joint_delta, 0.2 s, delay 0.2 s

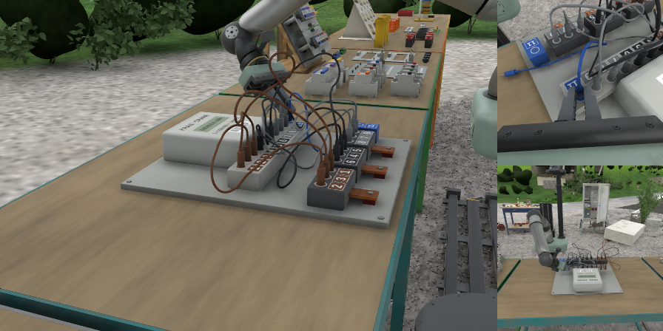R joints 0 62 21 68 15 90 -141, 529 212 874, -68 37 -64, 47 88 2, 11. Torso joints 503. Base. Camera 195 1307 1170, 34 -87 -35, -93 -36 -1

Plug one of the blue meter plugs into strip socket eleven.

R499508498500496490498489 B500500500
